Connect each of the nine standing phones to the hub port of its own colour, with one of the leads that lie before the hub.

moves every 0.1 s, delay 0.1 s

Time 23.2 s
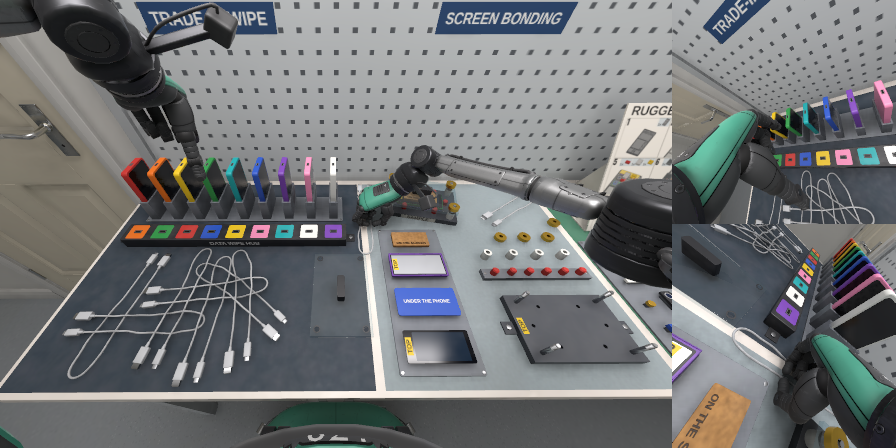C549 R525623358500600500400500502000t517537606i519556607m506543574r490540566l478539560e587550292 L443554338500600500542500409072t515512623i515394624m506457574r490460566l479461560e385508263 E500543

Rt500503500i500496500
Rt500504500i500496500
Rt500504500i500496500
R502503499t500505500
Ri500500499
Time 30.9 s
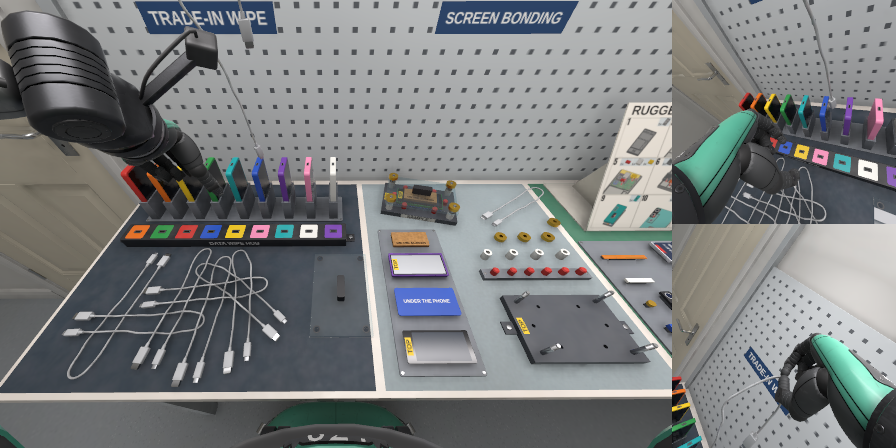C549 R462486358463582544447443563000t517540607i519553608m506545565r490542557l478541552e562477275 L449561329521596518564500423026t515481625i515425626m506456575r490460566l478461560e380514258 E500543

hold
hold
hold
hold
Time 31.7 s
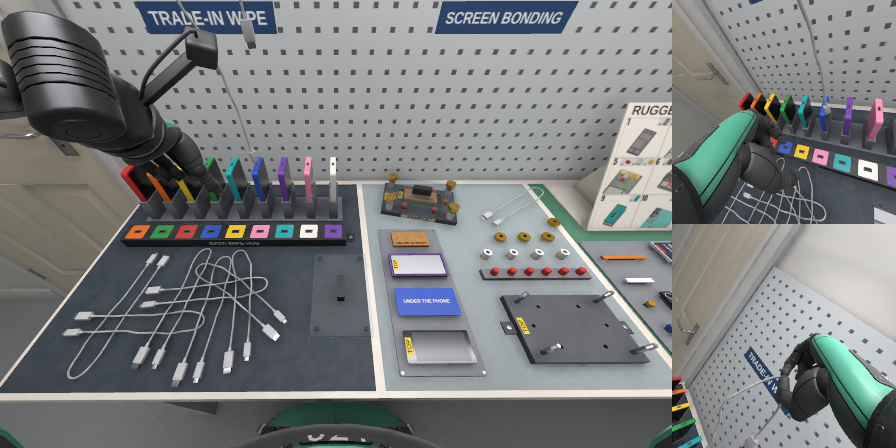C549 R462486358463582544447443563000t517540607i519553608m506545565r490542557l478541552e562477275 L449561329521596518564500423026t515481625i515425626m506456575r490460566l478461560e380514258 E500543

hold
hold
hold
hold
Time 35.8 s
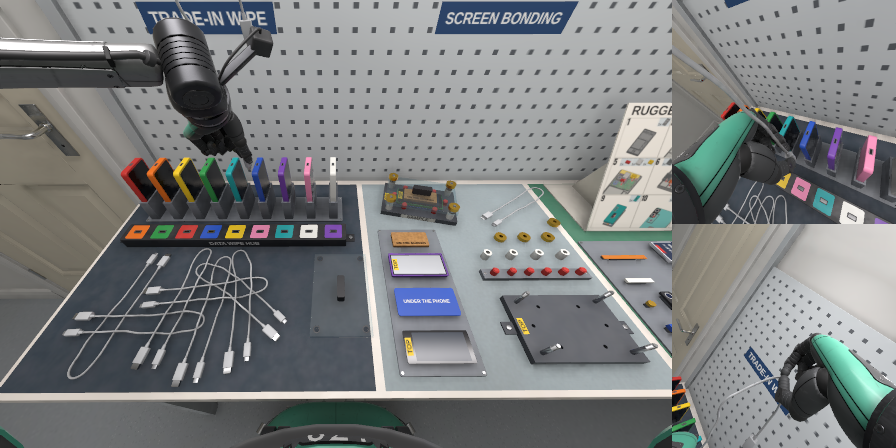C549 R462486358463582544447443563000t517540607i519553608m506545565r490542557l478541552e562477275 L455566354520596520571500430000t515464624i516441625m506457575r490460566l478461560e394509277 E500543

Lt500496500i500504500
Lt500498499i500502499
Lt500494498i500506498m500500498r500500498l501500499
Lt501490496i502510496m500500497r500500497l501500497
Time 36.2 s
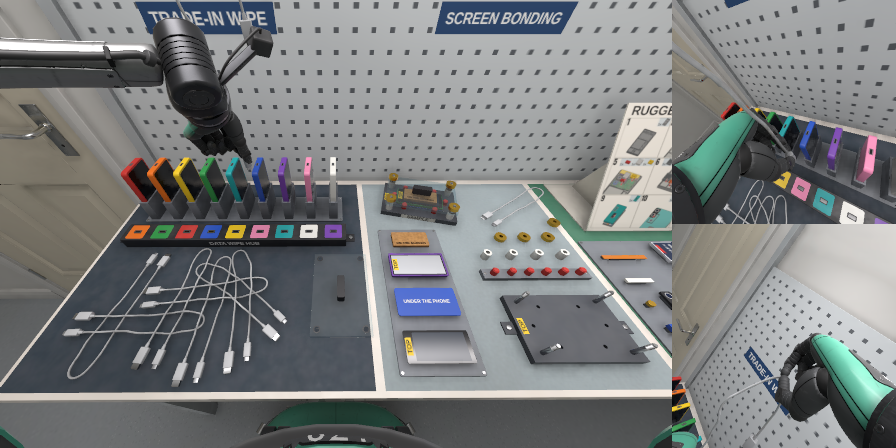C549 R462486358463582544447443563000t517540607i519553608m506545565r490542557l478541552e562477275 L455566354520596520571500430000t515463624i516443625m506457575r490460566l478461560e394509277 E500543

Lt501489496i502510496m500500497r500500497
Li502511496m500500497r500500497l501500497
Lm500500497r500500497
Lm500500497r500500497l500500498
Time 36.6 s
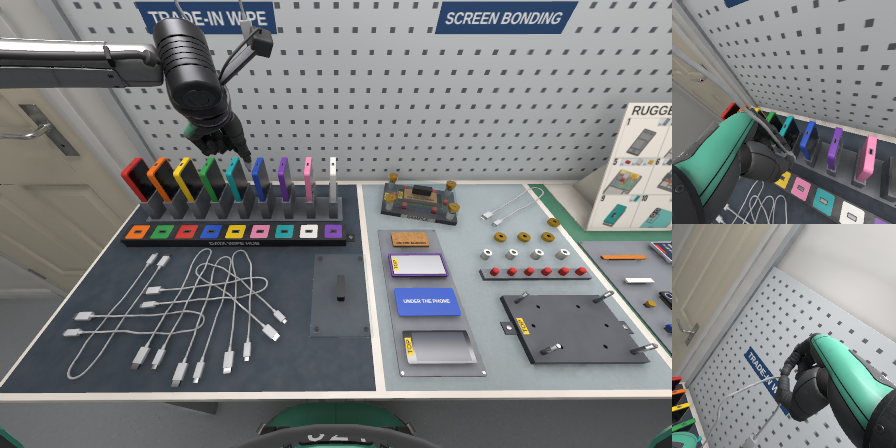C549 R462486358463582544447443563000t517540607i519553608m506545565r490542557l478541552e562477275 L455566354520596520571500430000t515461624i517444625m507457571r490460562l479461556e394509277 E500543

Lm500500497r500500497l500500498
hold
Lt501492498i501508498m500500498l500500499
Lt500497499i500503499m500500501r500500501
Lt500501500i500499500l500500501
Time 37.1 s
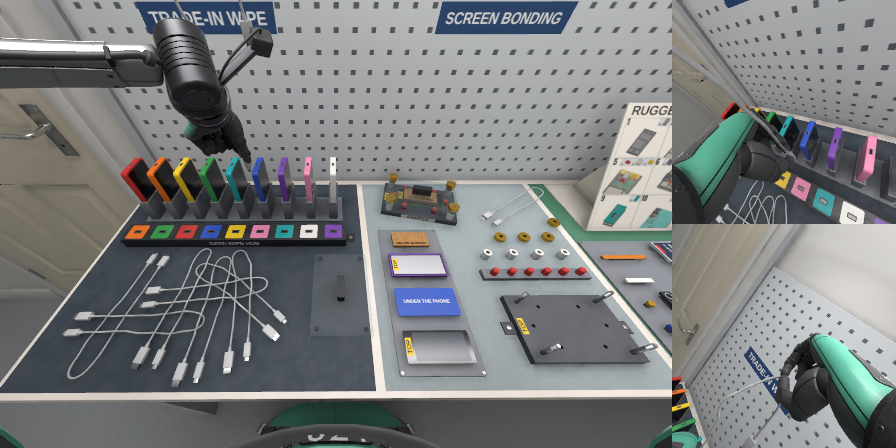C549 R462486358463582544447443563000t517540607i519553608m506545565r490542557l478541552e562477275 L455566354520596520571500430000t515462624i516443625m507456567r491460559l479461554e394509277 E500543

Lt500501500
Lt500502500i500498500
Lt500502500i500498500
Lt500506500i499494500m500500501r500500501l500500501
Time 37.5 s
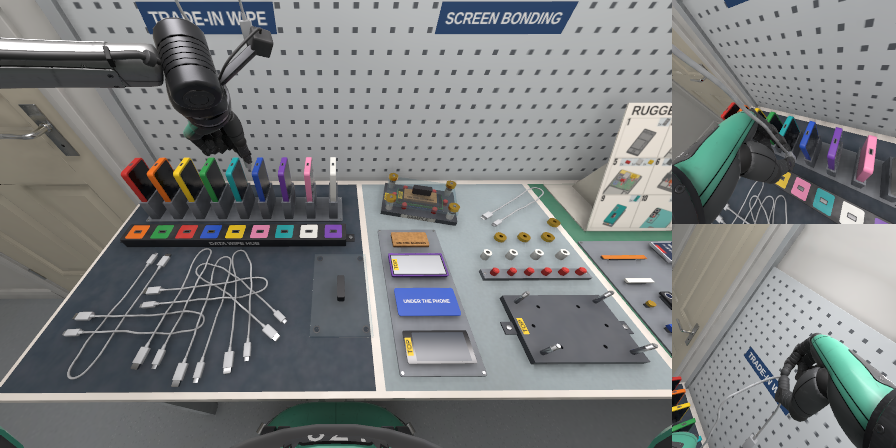C549 R462486358463582544447443563000t517540607i519553608m506545565r490542557l478541552e562477275 L455566354520596520571500430000t515464624i516442625m507456569r491460560l479461555e394509277 E500543

Lt500510500i499491500m500500502r500500502l500500502
Lm500501503
Lm500501503r500500502l500500502
Lm500500502r500500502
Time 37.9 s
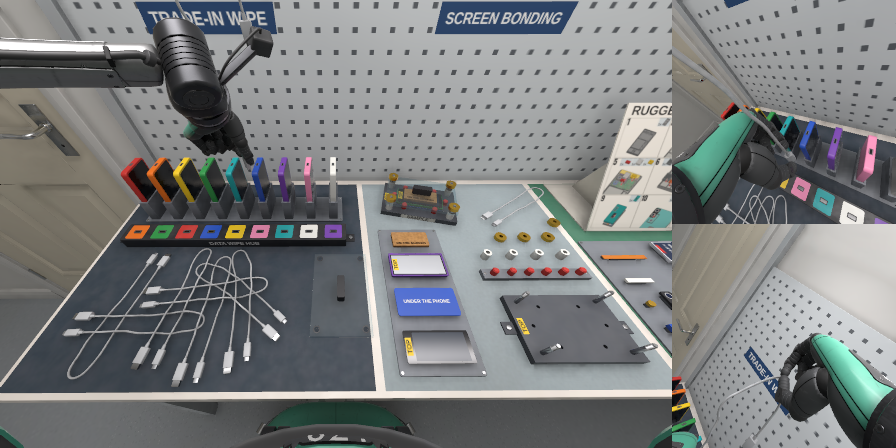C549 R462486358463582544447443563000t517540607i519553608m506545565r490542557l478541552e562477275 L455566354520596520571500430012t515472624i515434625m507457571r491460562l478461556e394509277 E500543

Lm500500502l500500502
Lm500499502r500500502
Ll501500502
Lr499500502
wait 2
L500498499t501499500i500501500e501496499
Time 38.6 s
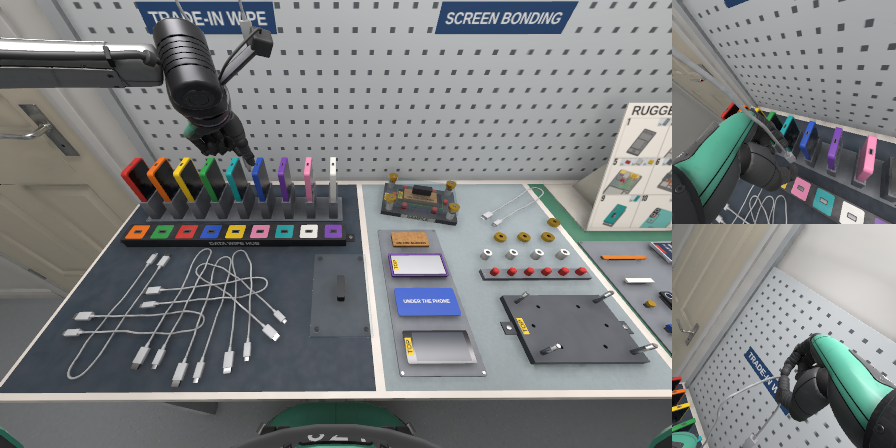C549 R462486358463582544447443563000t517540607i519553608m506545565r490542557l478541552e562477275 L455566354520596520571500430015t515474624i515432625m507456574r490460566l479461560e394509277 E500543

L500497499t501495499i501505499m500500499r500499499l500500499
Lt500498500i500502500m499500500r500499500l500501500
Lt500497500i500504500l500501500
Lr500500501l500500501
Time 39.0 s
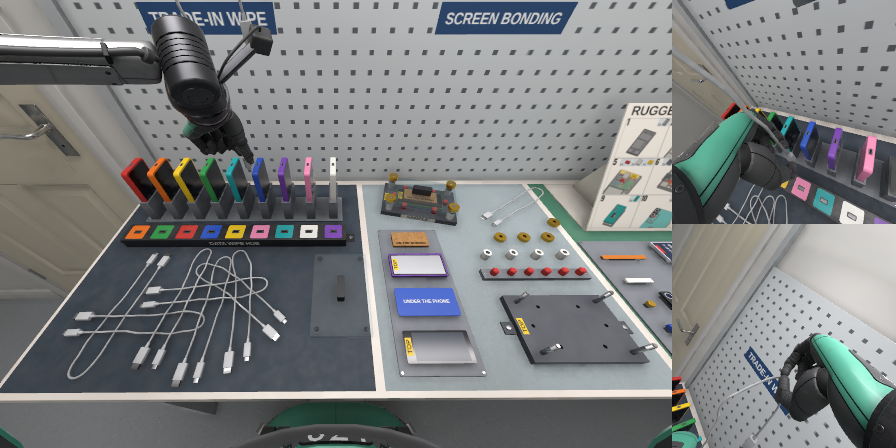C549 R462486358463582544447443563000t517540607i519553608m506545565r490542557l478541552e562477275 L455565354520596520571500430011t515471624i516435625m506456574r490459566l479461559e394508277 E500543

Lt500497500i500504500l500499500
Lt500497500i500504500
L500499500t500497500i500504500
Lt500497500i500505500
Lt499497500i500505500
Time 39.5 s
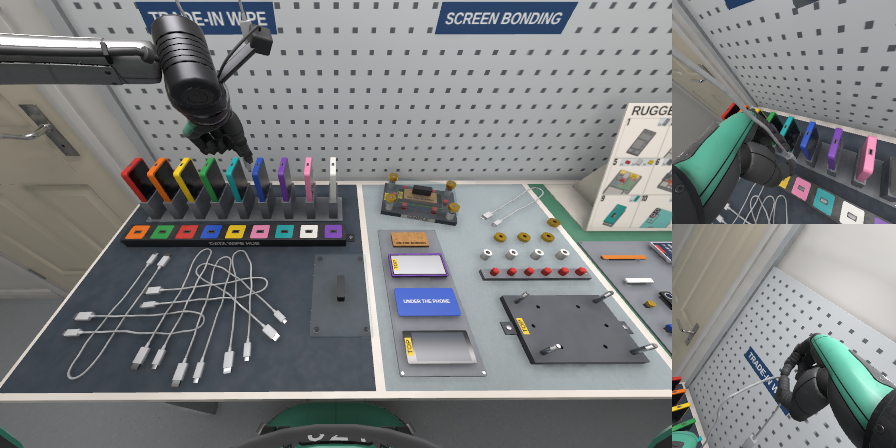C549 R462486358463582544447443563000t517540607i519553608m506545565r490542557l478541552e562477275 L455565354520596520571500430004t515468624i516440625m506456574r490460566l478461560e394508276 E500543

Lt499497500i500505500
Lt500497500i501505500
Lt500496501i501505500
Lt501498500i501503499
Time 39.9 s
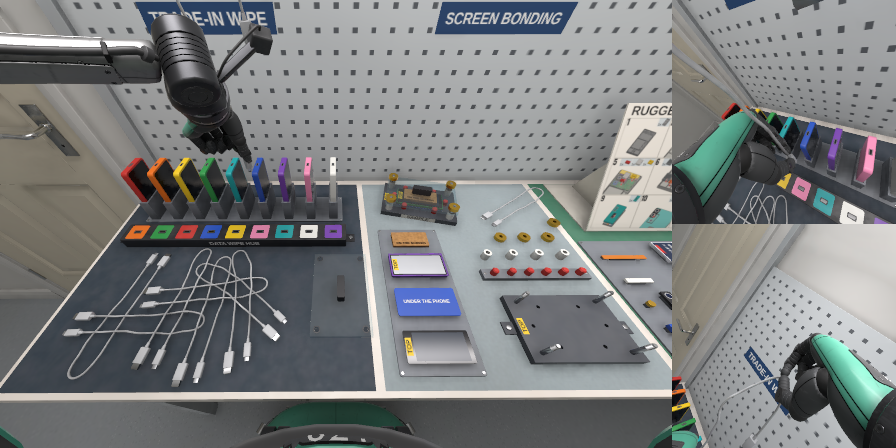C549 R462486358463582544447443563000t517540607i519553608m506545565r490542557l478541552e562477275 L455565354520596520571500430000t515465624i516445626m506456574r490460566l478461560e394508276 E500543

Lt501494498i501507497m500500498r500500498l501500498
Lt501492497i501508497m501500497r500500497
Lt500489497i501509497m501500497r500500497l501500497
Lm500500497r500500497
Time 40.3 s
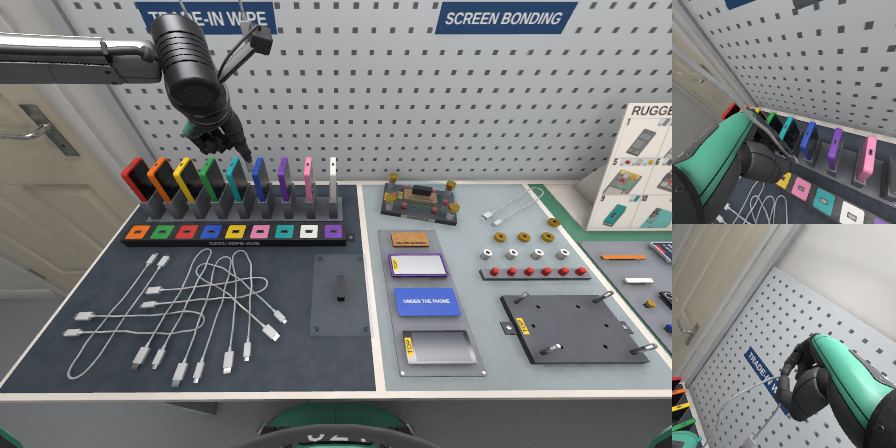C549 R462486358463582544447443563000t517540607i519553608m506545565r490542557l478541552e562477275 L455565354520596520571500430000t516464624i517450625m506456572r490460564l479461558e394508276 E500543

Lm500500497r500500497l500500498
Lt501489497i502510496m500500497r500500497l500500498
Lt500488497i502511496m500500497r500500497l500499498
Lm500500497l501499498
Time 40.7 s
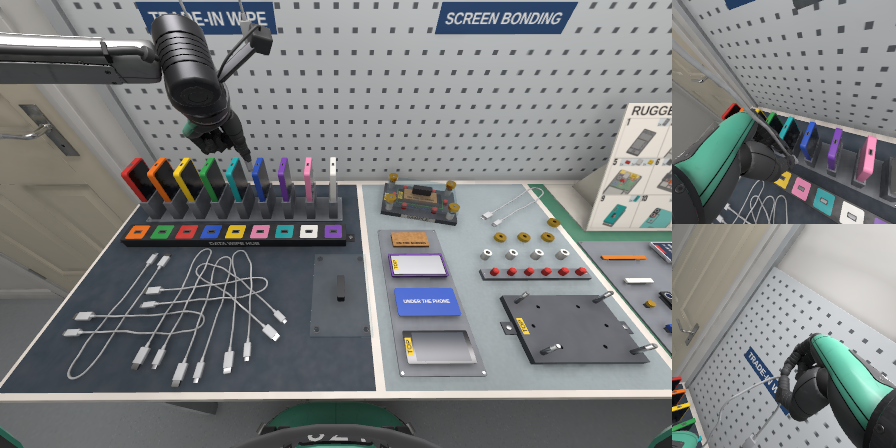C549 R462486358463582544447443563000t517540607i519553608m506545565r490542557l478541552e562477275 L455565354520596520571500430000t516461624i517449626m506456568r490460561l479460555e394508276 E500543

Lt500493498i501509497m500500497r500499498l501499498
Lm500499498l500499498
R499501500499500500500 Lr500499499
R493511505495498501500 Lt500494498i501508497m500500501r500499500l500500501
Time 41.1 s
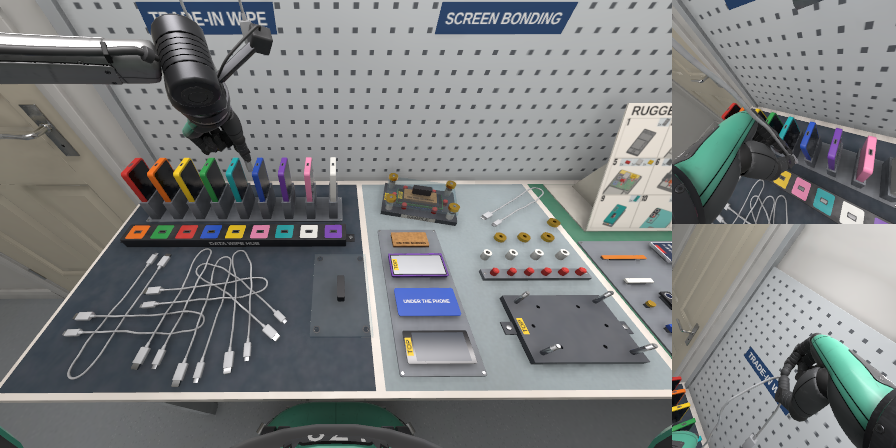C549 R462486358463582544447443563000t517540607i519553608m506545565r490542557l478541552e562477275 L455565354520596520571500430000t515461625i517448626m506456565r490459558l479459552e394508276 E500543

R485520510491497502500
R477519516487495504500 L501500502500498500500m500500502
R472509517485494506500 L502500504500496500500t500492498i501508498r500500501
R474504510483493507500 L503500505499493500500m500500501
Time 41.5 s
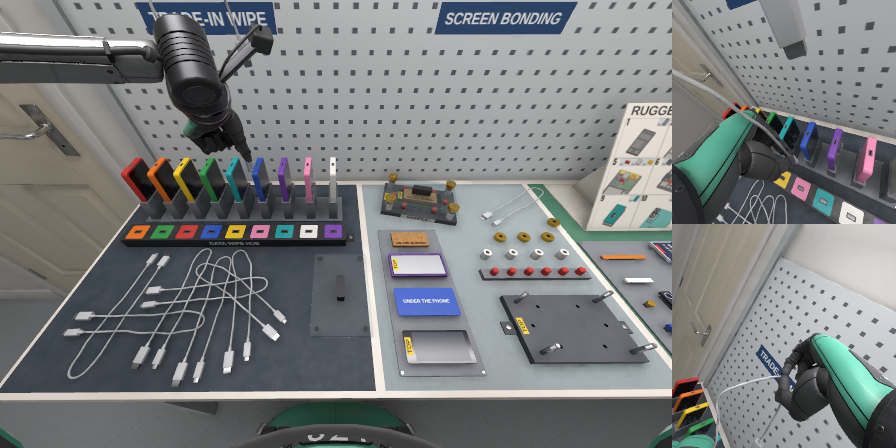C549 R455493362458586530446450568000t517540607i519553608m506545565r490542557l478541552e557483282 L456565355520596521573500431000t515462625i517450625m506456566r490458559l478459554e395508277 E500543

R477505499483493506500 L505500506500491500500
R484513487485494505500 L507499508500488501500
R488522480487495505500 L508499510500486501500
R491528477488495505500e514507506 L509500512500484501500
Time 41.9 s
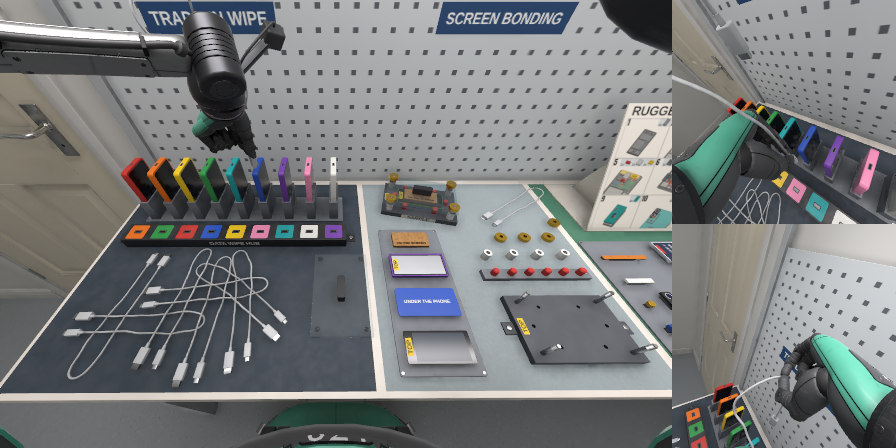C549 R446497360450586506443462573000t517540607i519553608m506545565r490542557l478541552e546493289 L458565357516596522582500442000t515460625i516448626m506456567r490458559l478459554e400507281 E500543

R492529478488495505500 L510502513500483501500
R492528479488495504500 L510504514500482501500e533498519
R492525481490495503500 L510504514500482502500
R493520483492496503500 L509505513500482502500
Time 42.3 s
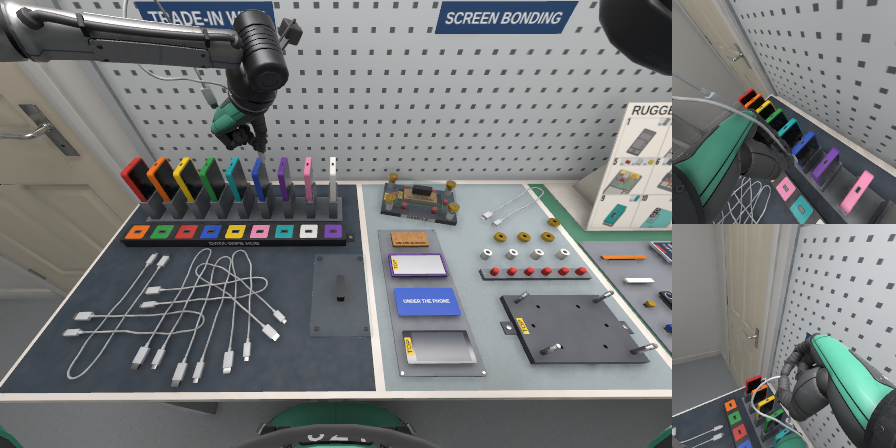C549 R442509351445582488440470574000t517540607i519553608m506545565r490542557l478541552e551497292 L461566363509596525593501464000t515460625i516448626m506456567r490458559l478459554e412506289 E500543

R494516486493497503500 L510506513500483501500
R496512490494498502500 L509506513501483501500i502510497
R497508493496498501500 L509506512501484501500
R499504497498499500500 L508505511500486501500
